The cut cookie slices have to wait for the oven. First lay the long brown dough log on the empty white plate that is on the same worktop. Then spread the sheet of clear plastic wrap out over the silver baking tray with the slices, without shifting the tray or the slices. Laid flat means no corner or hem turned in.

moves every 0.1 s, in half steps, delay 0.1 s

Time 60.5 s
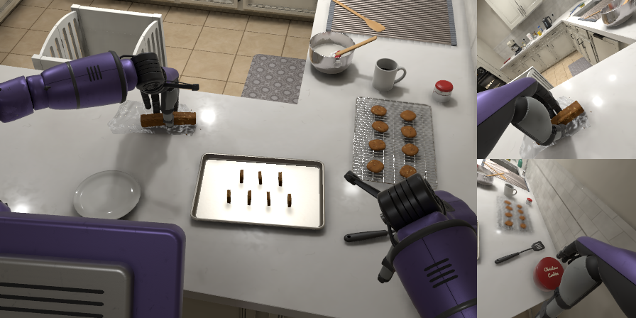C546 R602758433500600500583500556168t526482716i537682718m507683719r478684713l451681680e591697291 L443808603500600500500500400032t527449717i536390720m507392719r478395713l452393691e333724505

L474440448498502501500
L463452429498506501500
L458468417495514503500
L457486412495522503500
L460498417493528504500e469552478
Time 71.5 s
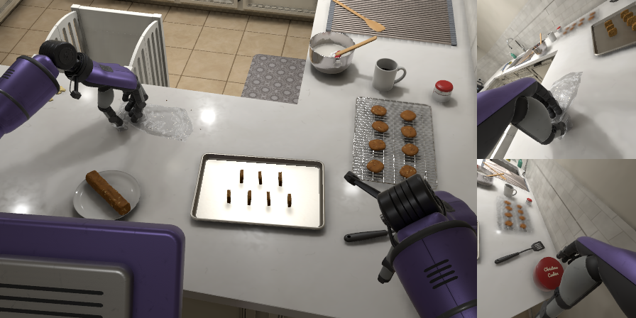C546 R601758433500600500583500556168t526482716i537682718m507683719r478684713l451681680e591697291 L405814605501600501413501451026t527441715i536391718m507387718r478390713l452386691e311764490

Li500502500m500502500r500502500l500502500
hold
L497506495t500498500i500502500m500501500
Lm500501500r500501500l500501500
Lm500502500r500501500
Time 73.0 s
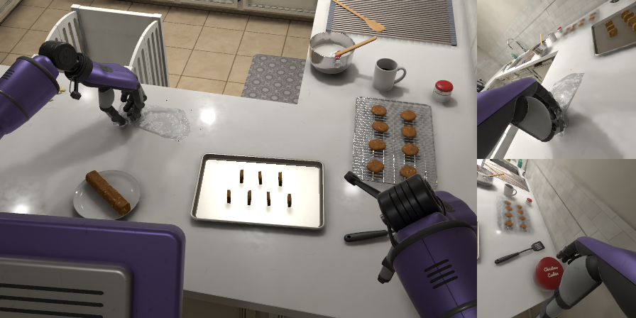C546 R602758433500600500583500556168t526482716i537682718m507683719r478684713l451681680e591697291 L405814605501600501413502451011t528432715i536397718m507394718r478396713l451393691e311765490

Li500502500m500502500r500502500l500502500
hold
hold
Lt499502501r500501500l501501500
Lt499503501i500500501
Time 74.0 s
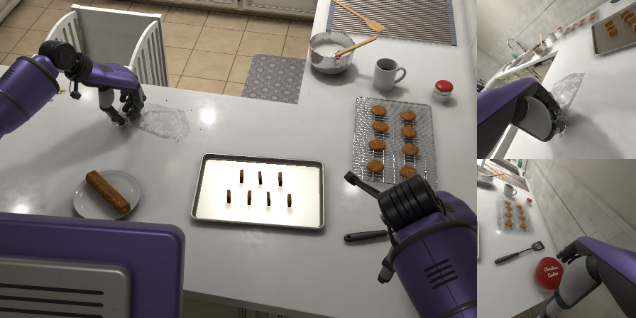C546 R602758433500600500583500556168t526482716i537682718m507683719r478684713l451681680e591697291 L405814605501600501413502451011t527434716i536398718m507396719r478400713l452396691e311765490

Ll500501500
Lt499505502i500498501
hold
hold
Lr500501500
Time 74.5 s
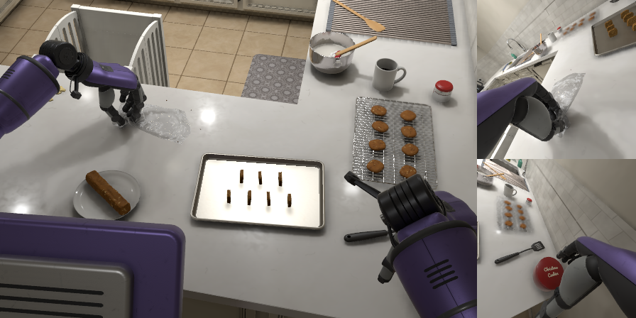C546 R602758433500600500583500556168t526482716i537682718m507683719r478684713l451681680e591697291 L405814605501600501413501451013t527435716i536398719m507395719r478400713l452397691e311764490

hold
hold
hold
Lt500502501i501500500m500501500
Lt501494499i500504499m500503500
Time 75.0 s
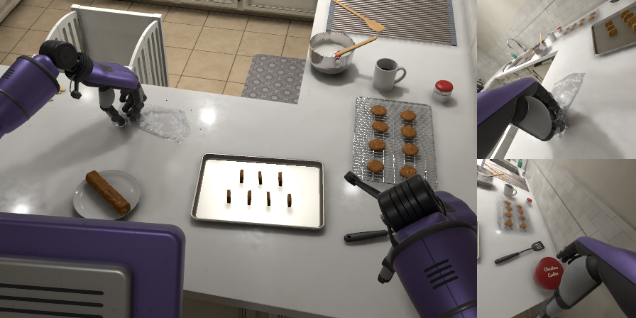C546 R602758433500600500583500556168t526482716i537682718m507683719r478684713l451681680e591697291 L405814605501600501413501451013t527435716i536398719m507395719r478401713l452397691e311764490

Lt501485495i500509497m500506498
Lt502479493i499512496m500507498r500501500l500501500
Lr500502500l500502500
L501498496
L503492497t501486495i500508498m500502500
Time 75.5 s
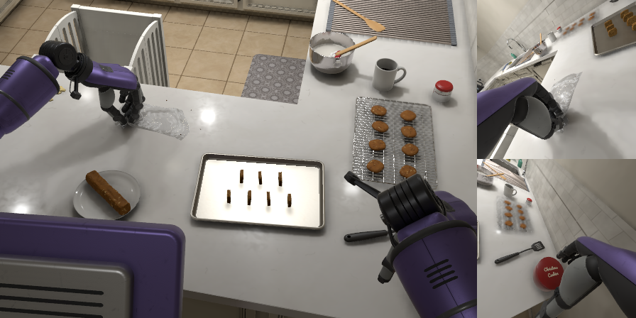C546 R602758433500600500583500556168t526482716i537682718m507683719r478684713l451681680e591697291 L405814605501600501413501451000t527427714i536403717m507403717r479402713l452398691e311764490

L507484498i500509498r500501500l500501500
L513472500t502486495i499510497m500502499l500502500
L519464499i499511496m500502499r500502500
L523460500
L531458501i499512496
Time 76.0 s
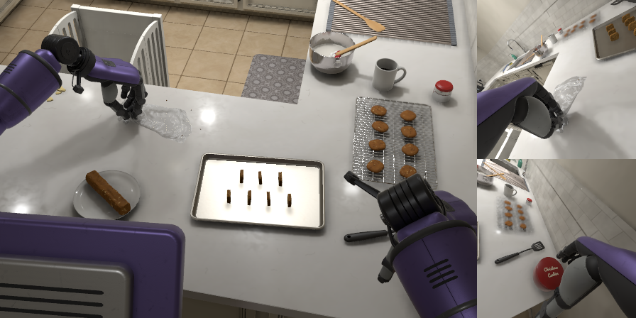C546 R601758433500600500583500556168t526482716i537682718m507683719r478684713l451681680e591697291 L407809606501600501413501451000t526424714i537402718m507405717r479404713l452401691e312761492

L539454503m500502500l500501500
L543450502t503487495
L543446502t503486495r500501500
L543444502
L543444504
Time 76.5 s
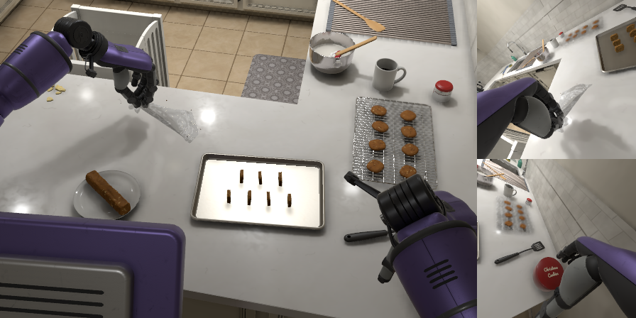C546 R602758433500600500583500556168t526482716i537682718m507683719r478684713l451681680e591697291 L419796608500600500413500451000t526424714i536402719m507405717r479405713l452402691e318748498

L541444504m500502499
L541442504
L541440504
L541440502503502497500
L539438501e553422518
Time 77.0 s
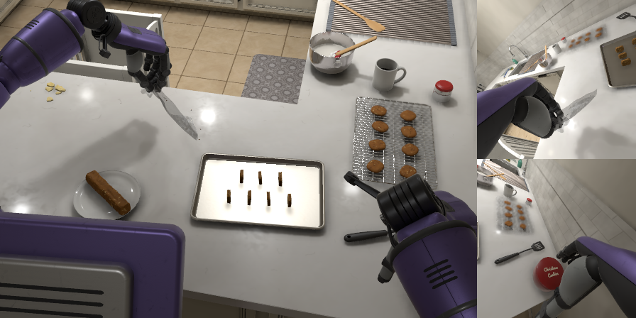C546 R601758433500600500583500556168t526482716i537682718m507683719r478684713l451681680e591697291 L431781610500600499413500451000t526424714i536402719m507405717r479406712l452402691e325729502

L539438503503504497500e559426518
L539438501503506497500e564426517
L540438499502506499500e568432516
L543436496502504499500e567436512
L545434490503506497500e567440512
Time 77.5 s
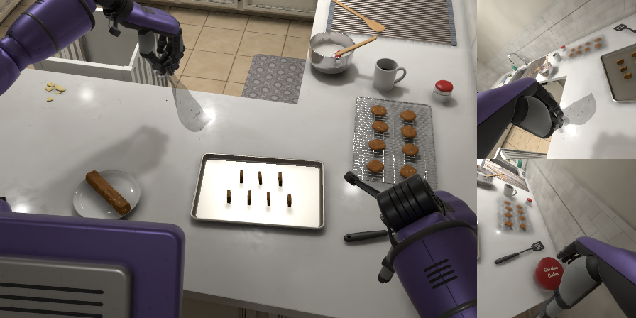C546 R602758433500600500583500555168t526482716i537682718m507683719r478684713l451681680e591697291 L443765611501600500410501456000t526424714i536402719m507405717r479406712l452402691e335714505

L546432486503508497500e571446513
L542438485502506499500
L524464488
L506488493
L494502498501500498500
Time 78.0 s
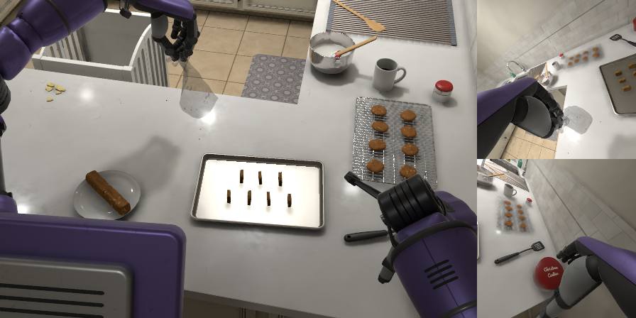C546 R602758433500600500583500556168t526482716i537682718m507683719r478684713l451681680e591697291 L453751609501600501408501461000t526424714i536402719m507405717r479406712l452402691e345703505

hold
hold
hold
hold
L492498498
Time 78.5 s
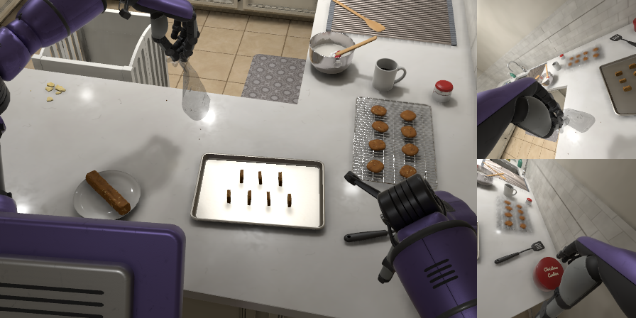C546 R602758433500600500583500556168t526482716i537682718m507683719r478684713l451681680e591697291 L453751609502600501408502461000t526424714i536402719m507405717r479406712l452402691e345703505

L490498497
hold
hold
hold
hold
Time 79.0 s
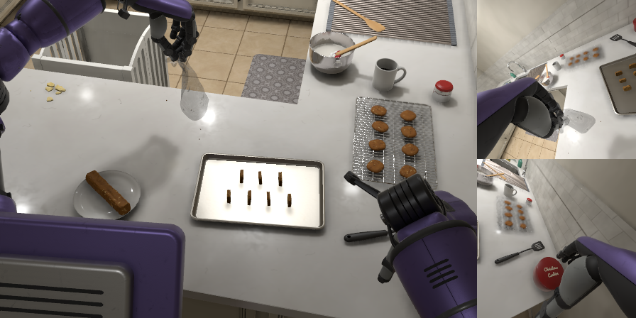C546 R601758433500600500583500556168t526482716i537682718m507683719r478684713l451681680e591697291 L453751609502600501408502461000t526424714i536402719m507405717r479406712l452402691e344703505

L502494494
L526478483501504498500
L555460468501508498500
L576456456502510501500
L584464448502510501500
L583474443501510498500
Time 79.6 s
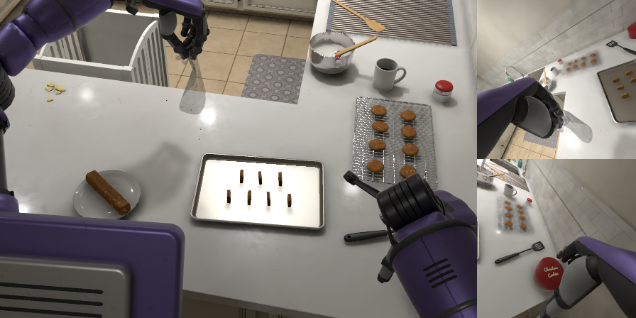C546 R601758433500600500583500556168t526482716i537682718m507683719r478684713l451681680e591697291 L464745604503600500406503465000t526424714i536402719m507405717r479406712l452402691e350698506

L582480441501510496500
L583486439501510496500
L584490435501510496500
L582496435499508496500
L580502434499508496500
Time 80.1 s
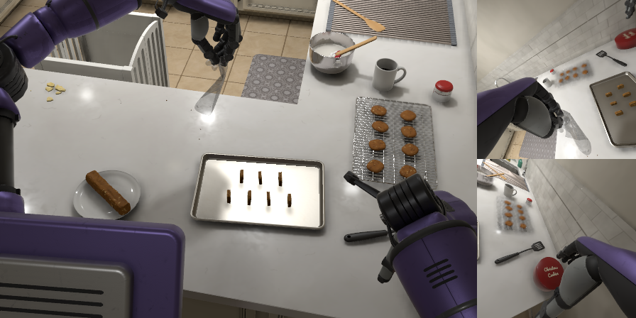C546 R601758433500600500583500556168t526482716i537682718m507683719r478684713l451681680e591697291 L485741590503600501404503474000t526424714i536402719m507405717r479406712l452402691e359691505

L580502434499508496500
L582500433499508496500
L583500431500508494500
L582502433500508494500
L580502434499510496500
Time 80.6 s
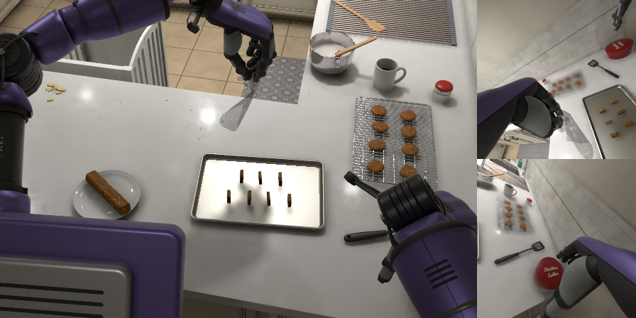C546 R602758433500600500583500556168t526482716i537682718m507683719r478684713l451681680e591697291 L511741571504600500402504482000t526424714i536402719m507405717r479406712l452402691e370686505

L581502436501510496500
L582500435502508494500
L582500433500508494500
L582498433500508494500
L582502435499508496500
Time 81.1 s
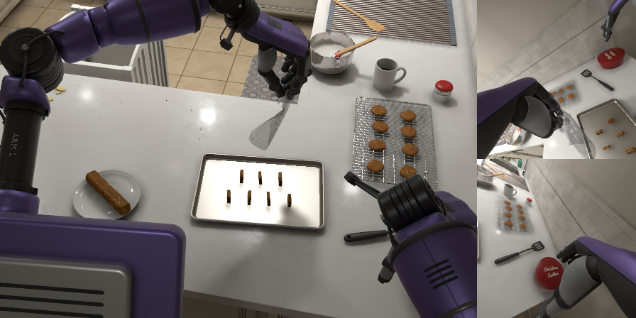C546 R602758433500600500583500555168t526482716i537682718m507683719r478684713l451681680e591697291 L532743555505600500401505490000t526424714i536402719m507405717r479406712l452402691e384682504

L579502436499508496500
L571500442502508494500
L553498455
L532498470500502494500
L512496487
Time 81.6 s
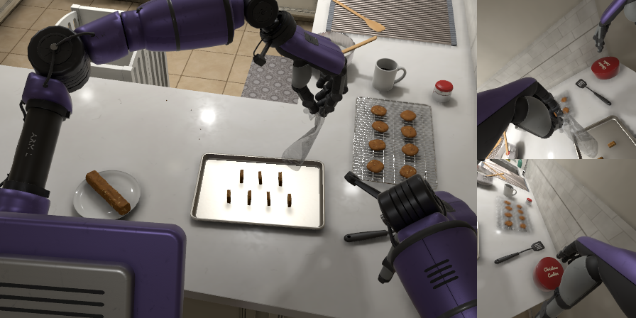C546 R602758433500600500583500556168t526482716i537682718m507683719r478684713l451681680e591697291 L554743538506600500400506498000t526424714i536402719m507405717r479406712l452402691e400679501

L499496498499500496500
hold
hold
hold
hold
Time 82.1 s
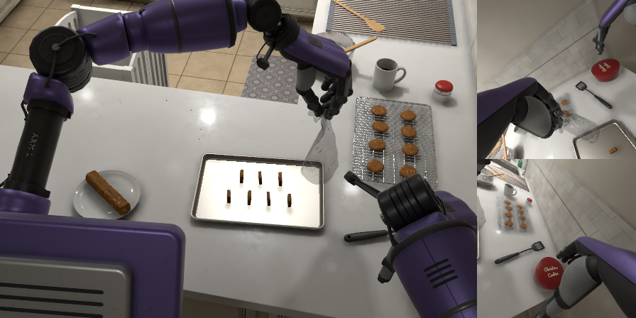C546 R601758433500600500583500556168t526482716i537682718m507683719r478684713l451681680e591697291 L556743536508600500400508499000t526424714i536402719m507405717r479406712l452402691e400679501

L498498501
hold
hold
hold
hold
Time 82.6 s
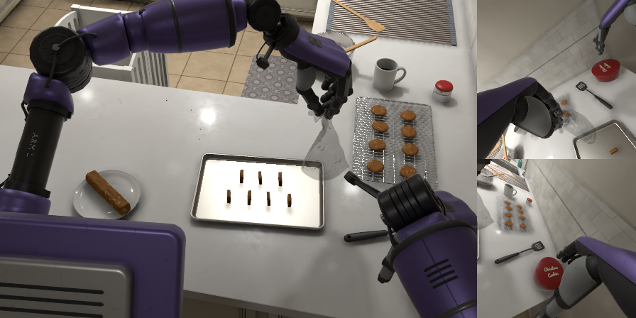C546 R602758433500600500583500556168t526482716i537682718m507683719r478684713l451681680e591697291 L557743537508600500400508499000t526424714i536402719m507405717r479406712l452402691e400679501

hold
hold
hold
hold
hold
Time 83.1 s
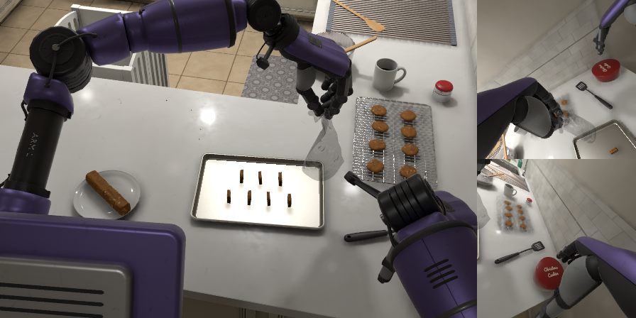C546 R602758433500600500583500556168t526482716i537682718m507683719r478684713l451681680e591697291 L557743537508600500400508499000t526424714i536402719m507405717r479406712l452402691e400679501

hold
L498502501502504499500
L496508505503510497500
L492516512506518495500
L490524518506526493500
L492528521507530492500
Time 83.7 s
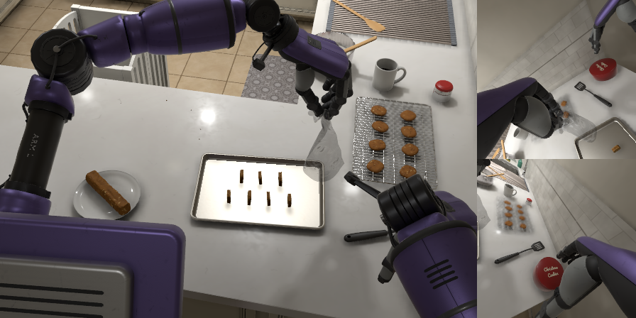C546 R602758433500600500583500556168t526482716i537682718m507683719r478684713l451681680e591697291 L556745538510599502401510507000t526424714i536402719m507405717r479406712l452402691e400683503

L492530519507530492500
L489530517507528492500
L484530512506524493500
L477532506504516495500
L470534497501508498500
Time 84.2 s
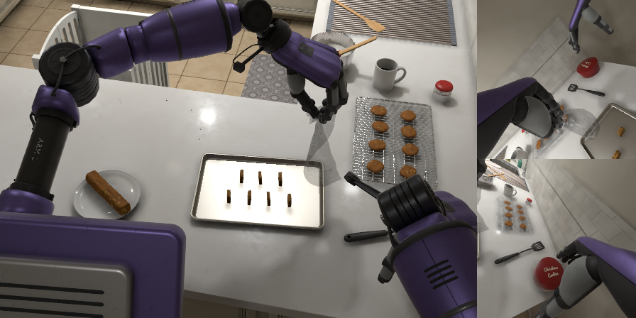C546 R602758433500600500583500556168t526482716i537682718m507683719r478684713l451681680e591697291 L555753544519598506407515535000t526424714i536402719m507405717r479406712l452402691e399695508

L463534491500504500500
L459532490
L456526487
L453522484
L449516483
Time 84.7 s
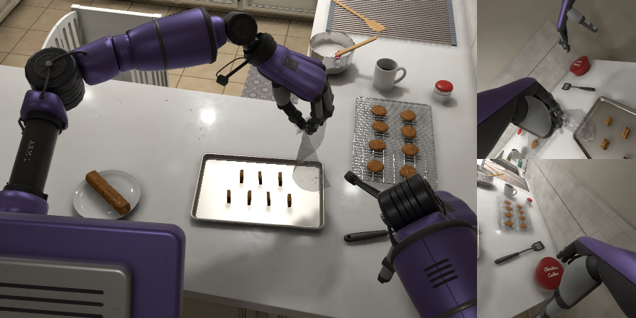C546 R602758433500600500583500556168t526482716i537682718m507683719r478684713l451681680e591697291 L547762542520598507409516539000t526424714i536402719m507405717r479406712l452402691e388701511

L447512482
L449514483
L451518481
L451520481
L451522481
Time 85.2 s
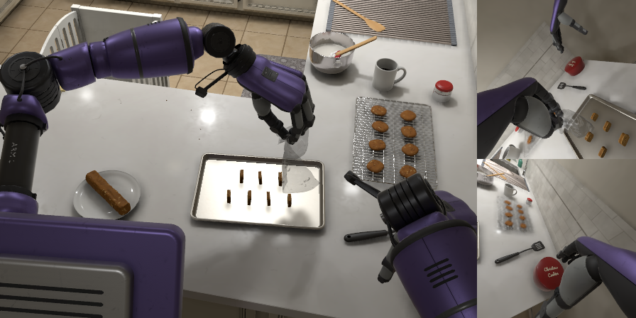C546 R601758433500600500583500556168t526482716i537682718m507683719r478684713l451681680e591697291 L533768537521597507409517538000t526424714i536402719m507405717r479406712l452402691e373705512

L456522481
L460520482
L469516487
L478512491
hold
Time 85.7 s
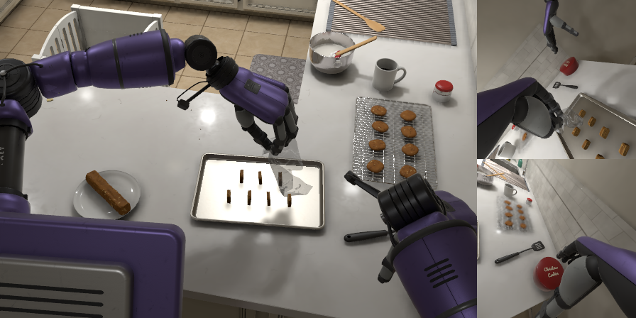C546 R601758433500600500583500556168t526482716i537682718m507683719r478684713l451681680e591697291 L523774533521598507409517538000t526424714i536402719m507405717r479406712l452402691e361709511

hold
hold
hold
hold
hold
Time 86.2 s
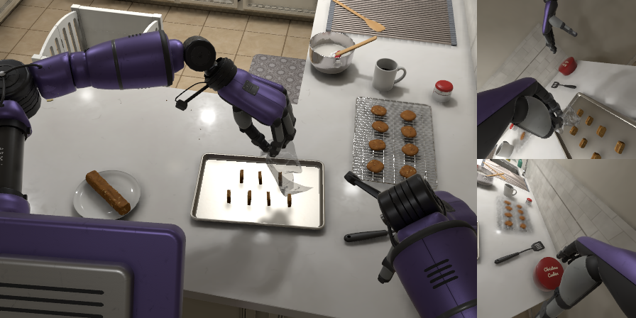C546 R601758433500600500583500556168t526482716i537682718m507683719r478684713l451681680e591697291 L521775533520598506409516539000t526424714i536402719m507405717r479406712l452402691e361710511

L497498497
L499496498
L502490499
L511482499
L521470500
L531460501
L535452500
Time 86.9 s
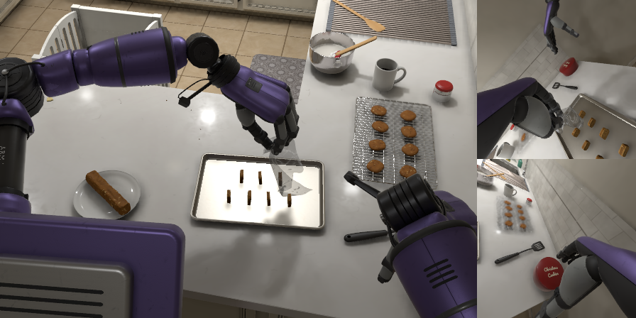C546 R601758433500600500583500556168t526482716i537682718m507683719r478684713l451681680e591697291 L524772533520598506409516539000t526424714i536402719m507405717r479406712l452402691e364708511

L539448501
L543446502
L543448502
L548456502503498497500
L552464501502500492500
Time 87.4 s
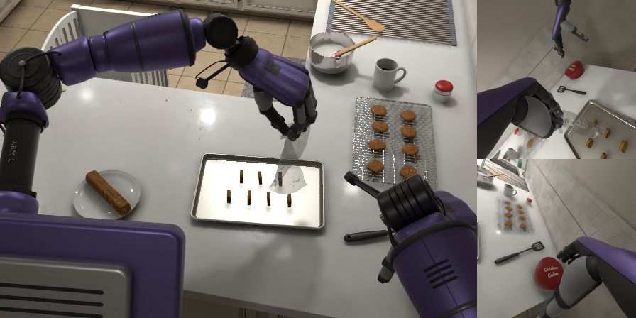C546 R601758433500600500583500556168t526482716i537682718m507683719r478684713l451681680e591697291 L534760534519598505409516539000t526424714i536402719m507405717r479406712l452402691e377700511

L555480497504502487500
L559494497505502483500
L559506497506500481500
L556512496504502480500
L545520495503502484500
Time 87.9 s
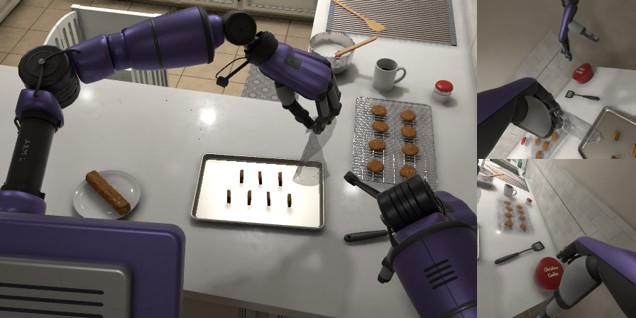C546 R602758433500600500583500556168t526482716i537682718m507683719r478684713l451681680e591697291 L553754534528596507412523541000t526424714i536402719m507405717r479406712l452402691e387699511

L532526497501500488500
L517524499
L507518498
L501508498
hold
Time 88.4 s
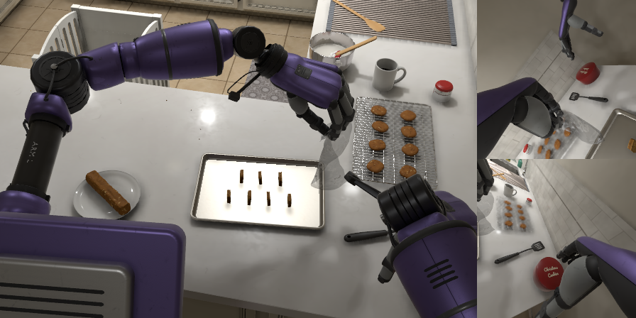C546 R602758433500600500583500556168t526482716i537682718m507683719r478684713l451681680e591697291 L562760534535593507414529542000t526424714i536402719m507405717r479406712l452402691e392704512

hold
hold
hold
hold
hold
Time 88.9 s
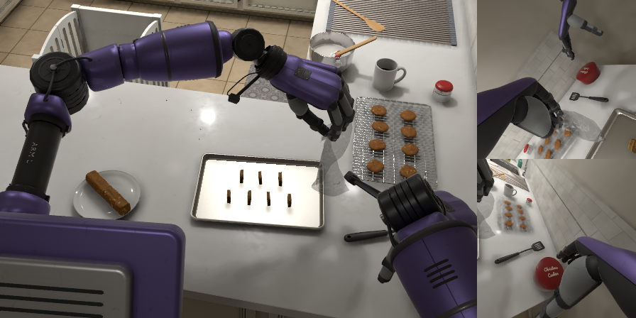C546 R602758433500600500583500556168t526482716i537682718m507683719r478684713l451681680e591697291 L562760534536593508414530542000t526424714i536402719m507405717r479406712l452402691e391704512

hold
hold
hold
hold
hold
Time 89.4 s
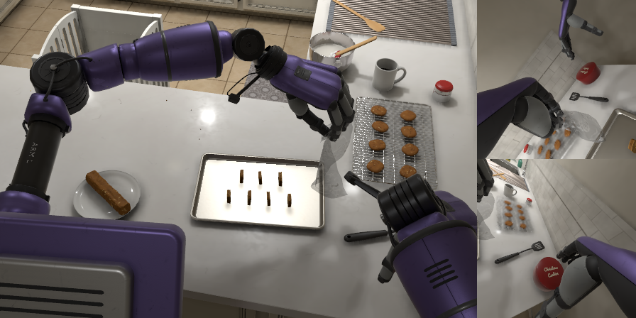C546 R602758433500600500583500556168t526482716i537682718m507683719r478684713l451681680e591697291 L562760534536593507414530542000t526424714i536402719m507405717r479406712l452402691e391704512

hold
hold
L494502500
L491510502
L486520506
L481528509
